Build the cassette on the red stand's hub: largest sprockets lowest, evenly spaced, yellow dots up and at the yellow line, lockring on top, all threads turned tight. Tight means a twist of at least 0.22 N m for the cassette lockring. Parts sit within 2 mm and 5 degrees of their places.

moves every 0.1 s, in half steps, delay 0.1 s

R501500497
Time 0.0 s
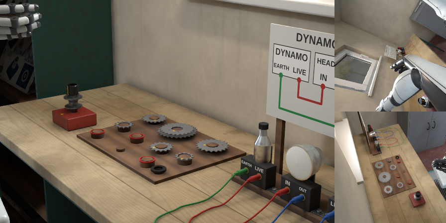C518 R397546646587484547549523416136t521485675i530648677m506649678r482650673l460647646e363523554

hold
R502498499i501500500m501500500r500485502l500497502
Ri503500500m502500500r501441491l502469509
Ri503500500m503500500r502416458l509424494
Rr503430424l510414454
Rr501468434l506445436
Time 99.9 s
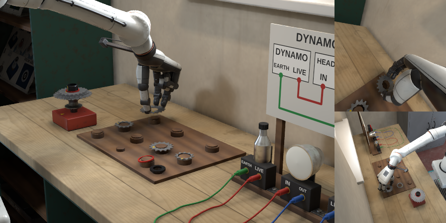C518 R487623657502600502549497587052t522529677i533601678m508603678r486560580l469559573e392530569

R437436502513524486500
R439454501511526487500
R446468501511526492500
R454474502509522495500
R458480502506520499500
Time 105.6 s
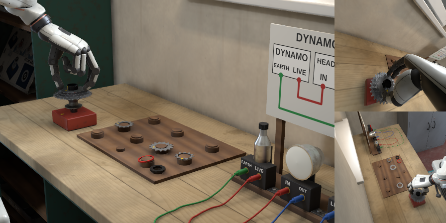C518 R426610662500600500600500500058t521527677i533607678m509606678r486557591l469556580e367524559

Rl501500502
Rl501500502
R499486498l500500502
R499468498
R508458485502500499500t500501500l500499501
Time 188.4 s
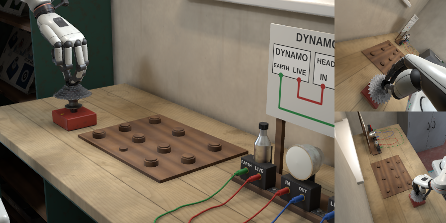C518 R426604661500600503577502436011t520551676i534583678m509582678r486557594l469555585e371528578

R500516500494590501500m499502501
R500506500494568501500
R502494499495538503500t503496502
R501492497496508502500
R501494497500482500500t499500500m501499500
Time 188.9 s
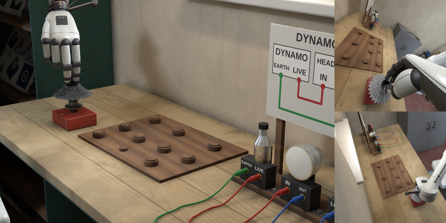C518 R425603662500600501520501402015t523548678i534583678m508584678r486557594l469555585e380537595

R498498496500452500500t498502499
R501498497500428500500
R501496497502418499500
R501496497502414499500
R501496497504414498500
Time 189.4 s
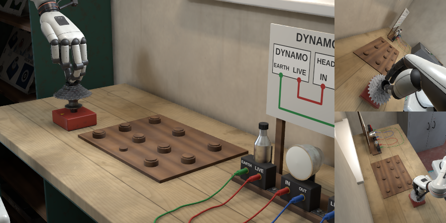C518 R426603662499600499570500429013t521549677i534583678m509583678r486557594l469555585e374530585

R502496499504414498500
R502496499504414500500
R500496500504416500500
R500496500504416500500
R500496500504416500500
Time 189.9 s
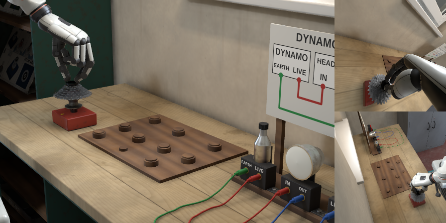C518 R426603662499600499600501494013t521549677i534583678m509583678r486557594l469555585e367524561

R502496499506420499500
R502496499506428499500
R504504498506448499500
R504516498504470500500
R500520496503506501500
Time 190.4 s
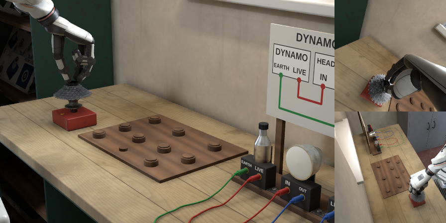C518 R427604663500600499579500562013t522549677i534583678m509583678r486557594l469555585e362523546

R499520494500544500500t500501500
R499520494499568498500t500501500
R499520494497582499500m500499500
R499520494497590499500
R500520496496592500500t499500500
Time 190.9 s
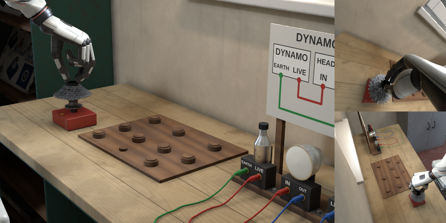C518 R426604662500600502597500523012t522550677i534583678m509584678r486557594l469555585e365523552

R498520496494592501500
R498520496494592501500m499499500
R496520497494592501500
R496518497494592501500
R496518497494592501500
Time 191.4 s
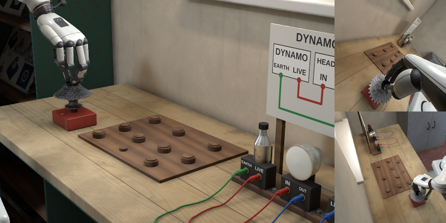C518 R426604662500600502575501434012t521550677i534583678m508583678r486557594l469555585e371527577

R496518497495592503500
R497510499495578503500
R497498499495548503500
R499492498496516502500m501500500
R501492497498490501500
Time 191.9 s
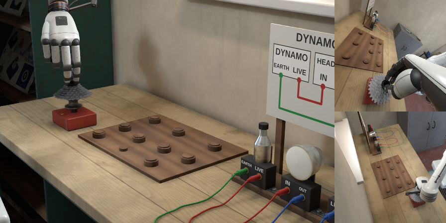C518 R425604662500600501521501402012t520550676i534583678m508583678r486557594l469555585e380536595

R501496497500462500500
R501498497500434500500
R500498496502418499500
R501496497502414499500
R501496497502416499500
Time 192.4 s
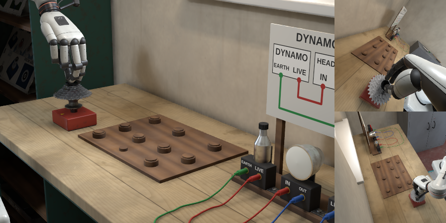C518 R426603662499600499567500426012t521550677i534583678m509583678r486557594l469555585e374531586

R502496499504416500500
R502496499504416500500
R502496499504416500500
R500496500504416500500
R500496500506414499500
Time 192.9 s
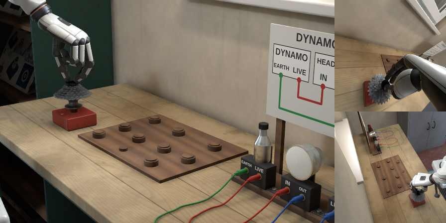C518 R426603662499600499599501489012t521550677i534583678m509583678r486557594l469555585e367524563

R502496499506418499500
R502496499506426499500
R502494499506444499500
R501494497506472499500
hold
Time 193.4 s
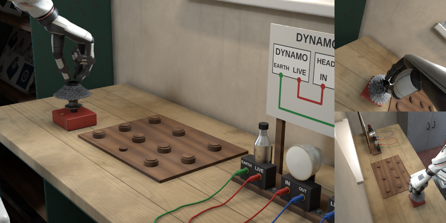C518 R427603663500600499582501558012t521550677i534583678m509583678r486557594l469555585e362523546

hold
R502498499500502500500
hold
hold
R501512497500494500500
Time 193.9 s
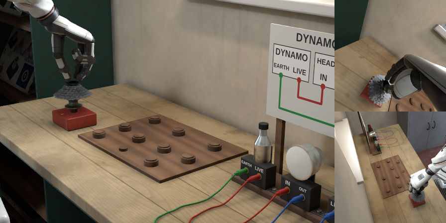C518 R427603663500600500580500560012t521550677i534583678m509583678r486557594l469555585e362524545

R501524497
R500522496500520500500
R499522494498550501500
R500520496498572501500
R500520496497584499500t502498501
